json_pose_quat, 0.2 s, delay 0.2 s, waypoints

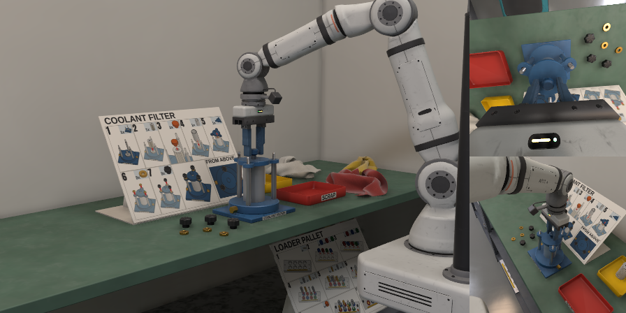R 502 185 168, 0 0 -100, 0 100 0, 35. Camera -603 1277 401, 72 -67 -16, -68 -73 -1
{"arm": {"position": [0.502, 0.185, 0.168], "rotation": [0.000, 0.000, -1.000, -0.002], "gripper": 0.035}}

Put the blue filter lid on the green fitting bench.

{"arm": {"position": [0.502, 0.185, 0.169], "rotation": [0.002, 0.004, -1.000, -0.003], "gripper": 0.012}}
